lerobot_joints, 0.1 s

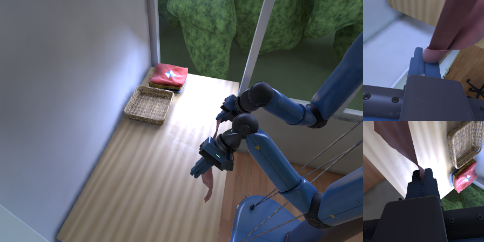R joints -32 3 124 -25 -106 -62, 467 -79 336, 48 -18 -86, 86 -9 50, 6. L joints -22 1 122 -35 -100 -80, 494 181 334, 49 41 -77, -86 9 -49, 5. Torso joints 840. Base. Camera 433 581 1036, 19 -63 -75, -95 -31 3
{"right_j1.pos": -32.4, "right_j2.pos": 3.2, "right_j3.pos": 124.3, "right_j4.pos": -25.4, "right_j5.pos": -106.4, "right_j6.pos": -61.6, "right_grip.pos": 6, "left_j1.pos": -22.2, "left_j2.pos": 1.3, "left_j3.pos": 122.3, "left_j4.pos": -34.7, "left_j5.pos": -100.4, "left_j6.pos": -80.3, "left_grip.pos": 5, "t1.pos": 839.7, "forward.pos": 0.0, "left.pos": 0.0, "turn_left.pos": 0.0}

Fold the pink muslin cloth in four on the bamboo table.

{"right_j1.pos": -32.5, "right_j2.pos": 2.9, "right_j3.pos": 124.6, "right_j4.pos": -25.5, "right_j5.pos": -106.4, "right_j6.pos": -61.5, "right_grip.pos": 0, "left_j1.pos": -22.0, "left_j2.pos": 0.6, "left_j3.pos": 123.0, "left_j4.pos": -34.4, "left_j5.pos": -100.0, "left_j6.pos": -80.1, "left_grip.pos": 0, "t1.pos": 839.7, "forward.pos": -0.1, "left.pos": -0.1, "turn_left.pos": 0.0}
